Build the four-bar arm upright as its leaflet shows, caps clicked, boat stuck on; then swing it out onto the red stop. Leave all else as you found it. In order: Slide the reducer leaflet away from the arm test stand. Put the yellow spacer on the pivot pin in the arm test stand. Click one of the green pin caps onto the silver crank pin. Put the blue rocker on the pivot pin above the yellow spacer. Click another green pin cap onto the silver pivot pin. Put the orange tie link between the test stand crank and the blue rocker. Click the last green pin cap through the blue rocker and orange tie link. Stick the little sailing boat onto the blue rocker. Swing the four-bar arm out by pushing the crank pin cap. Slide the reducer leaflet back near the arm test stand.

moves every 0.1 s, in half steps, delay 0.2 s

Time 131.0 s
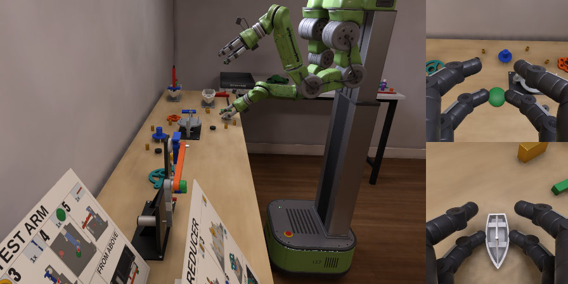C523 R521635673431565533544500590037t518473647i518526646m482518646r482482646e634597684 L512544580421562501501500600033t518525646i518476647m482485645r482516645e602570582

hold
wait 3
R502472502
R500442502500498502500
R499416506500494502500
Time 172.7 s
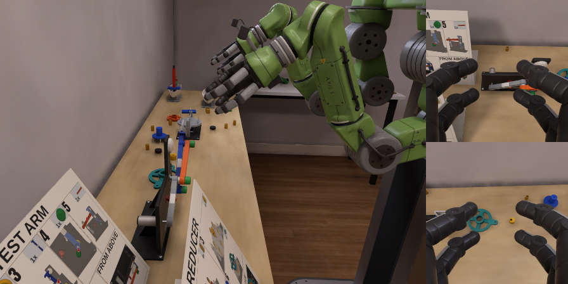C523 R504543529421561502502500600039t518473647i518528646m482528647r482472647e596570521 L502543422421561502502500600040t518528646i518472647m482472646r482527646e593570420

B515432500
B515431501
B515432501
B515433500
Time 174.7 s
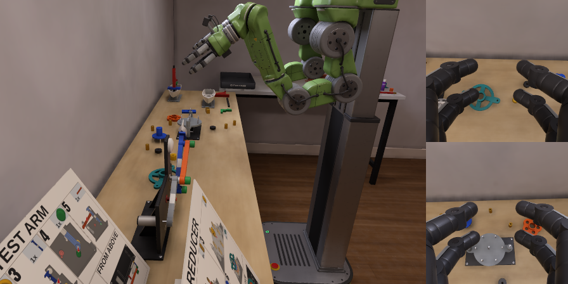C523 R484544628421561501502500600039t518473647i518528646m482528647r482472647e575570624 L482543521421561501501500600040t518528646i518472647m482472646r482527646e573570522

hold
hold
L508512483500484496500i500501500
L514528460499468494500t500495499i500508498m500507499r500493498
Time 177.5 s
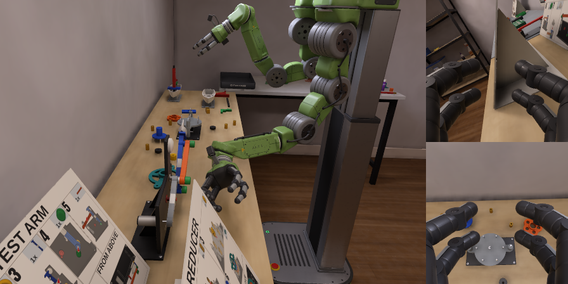C523 R484544627421561502502500600039t518473647i518528646m482528647r482472647e575570624 L510607417500501400413550501035t518526647i518474647m482474647r482526646e579594515

L498494416
L500494432
L501494446
L504498455
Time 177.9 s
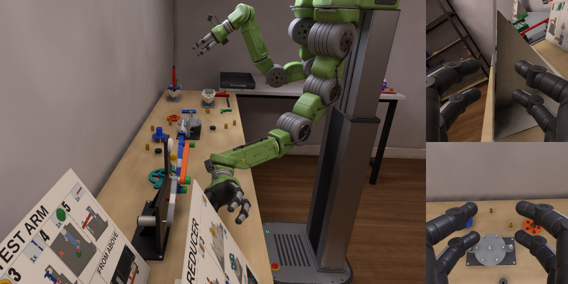C523 R484544627421561502502500600039t518473647i518528646m482528647r482472647e575570624 L509607398500501400414550501035t518526647i518474647m482474647r482526646e572591506

L502498462
L503498464
L501496468
L504498474
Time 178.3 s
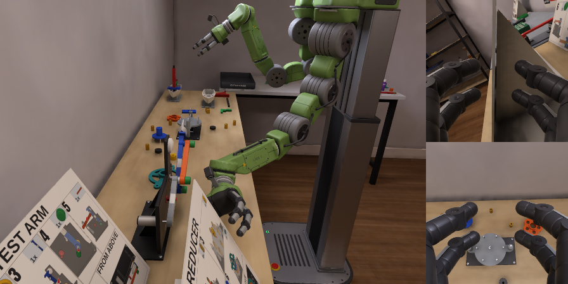C523 R484543627421561502502500600039t518473647i518528646m482528647r482472647e575570624 L509607389499501400414550501035t518526647i518474647m482474647r482526646e568589500

L503498486
L502496496
hold
hold
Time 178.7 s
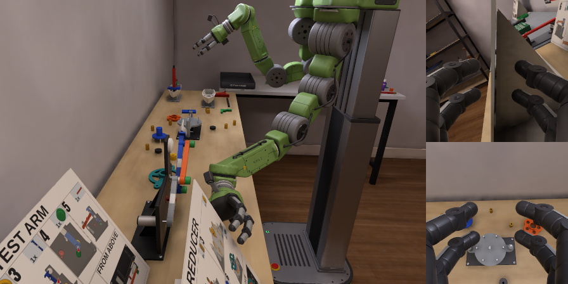C523 R484544627421561502502500600039t518473647i518528646m482528647r482472647e575570624 L509607384499501400414550501035t518526647i518474647m482474647r482526646e566588496

hold
hold
hold
L502496502
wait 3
Lt500495500i500505500m500505500r500495500
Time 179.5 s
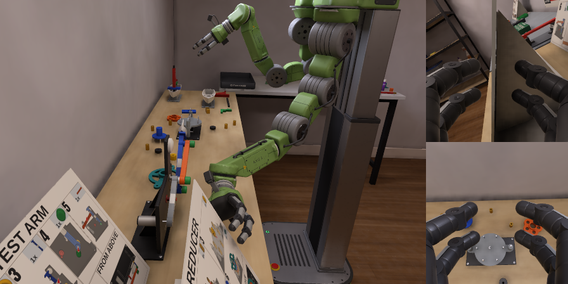C523 R484544627421561502502500600039t518473647i518528646m482528647r482472647e575570624 L509607384499501400414550501035t518526647i518474647m482474647r482526646e566587496

hold
Lt500495500i500505500m500505500
Lt500495500i500505500m500505500r500495500
Lt500495500i500505500m500505500r500495500
Lt500495500i500505500m500505500
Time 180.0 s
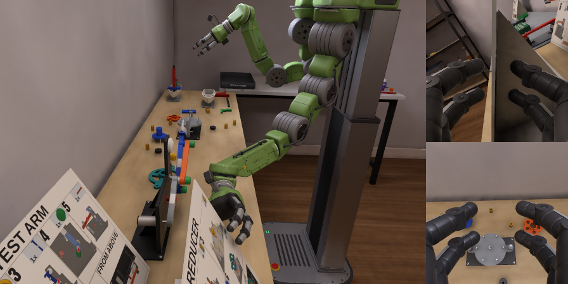C523 R484544627421561502502500600039t518473647i518528646m482528647r482472647e575570624 L509607384499501400414550501025t518521647i518479647m482479647r482521646e566587496

Lt500495500i500505500m500505500r500495500
Lt500495500i500505500m500505500r500495500
Lt500495500i500505500m500505500r500495500
Lt500495500i500506500m500505500r500495500
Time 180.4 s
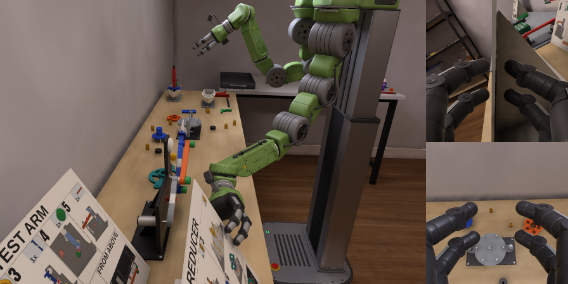C523 R484544627421561502502500600039t518473647i518528646m482528647r482472647e575570624 L509607384499501400414550501013t518514647i518485647m482485647r482516647e566587496

Lt500495500i500506500m500505500r500495500
Lt500495500i500501500m500501500r500495500
Lt500495500i500499499r500495500
Lr500495500
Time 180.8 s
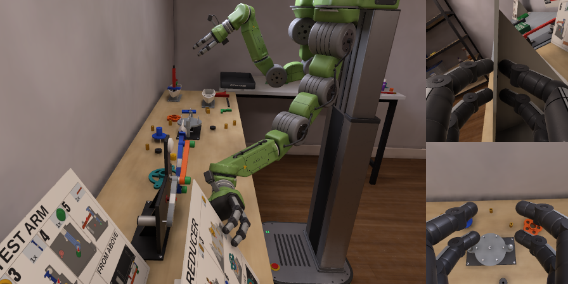C523 R484543627421561502502500600039t518473647i518528646m482528647r482472647e575570624 L509606384499501400414550501002t518508647i518490647m482489647r482510647e566587496

Lt500488494i500521491m500520491r500484492
Lt500478485i500538477m500537477r500469478
Lt500470477i500548463m500547463r500459465
Li500545464m500544464
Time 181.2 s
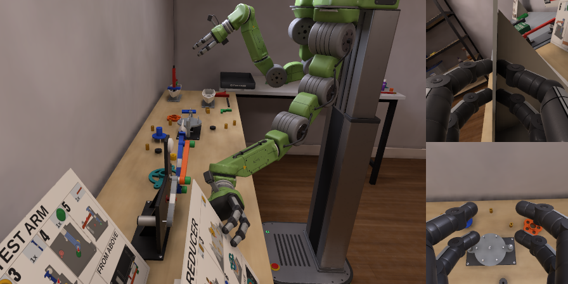C523 R484544627421561502502500600039t518473647i518528646m482528647r482472647e575570624 L509607384499501400414550501000t518504646i518491646m482491647r482504646e566587496

Li500544465m500543465r500460466
Lm500543466
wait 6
L502498520
L501498536
L503498550
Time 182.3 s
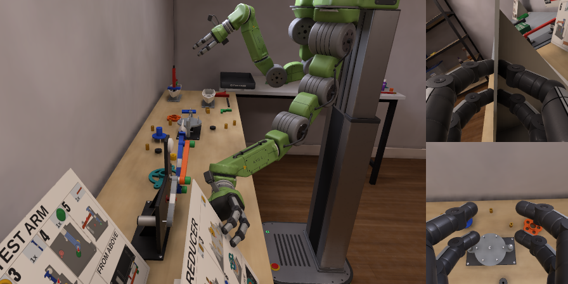C523 R484543627421561502502500600039t518473647i518528646m482528647r482472647e575570624 L509606383499501400414550501000t518504646i518492646m482492646r482504645e566587496

L503498554
L503498556
L503498556
L501498556
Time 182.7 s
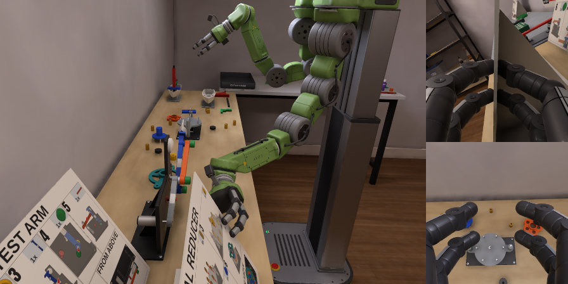C523 R484544627421561502502500600039t518473647i518528646m482528647r482472647e575570624 L509606392499501400414550502000t518504645i518492646m482492646r482504645e570590502

L501498554
L503498554
L503498554
L501498554
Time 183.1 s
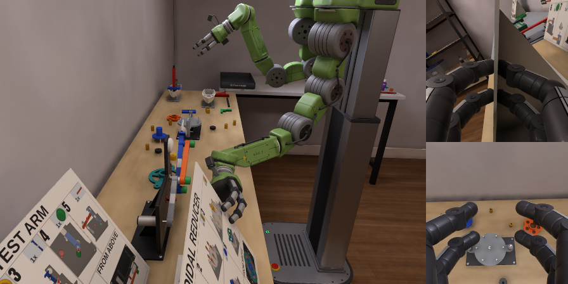C523 R484544627421561502502500600039t518473647i518528646m482528647r482472647e575570624 L510606404499501400414550502000t518504645i518492646m482492646r482504645e574592508

L501500554
L503500554
L503500554
L501498554
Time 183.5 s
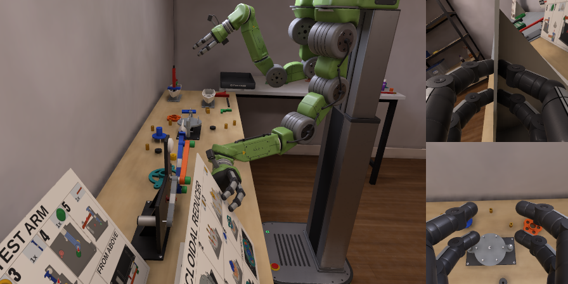C523 R484544627421561502502500600039t518473647i518528646m482528647r482472647e575570624 L510606415499501400414550502000t518504645i518492646m482492646r482504645e578593513

L501500554
L501500554
L503500554
L503500554
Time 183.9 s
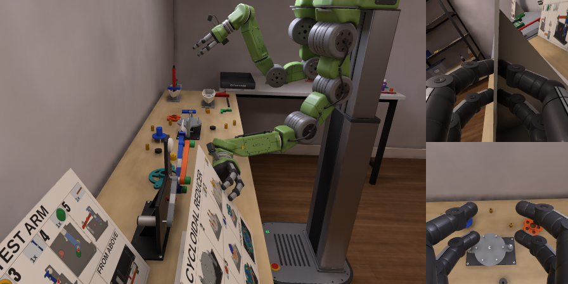C523 R484544627421561502502500600039t518473647i518528646m482528647r482472647e575570624 L510606427499501400414550502000t518504645i518492646m482492646r482504645e582594517

L503500552
L503500552
L501500554
L501500554
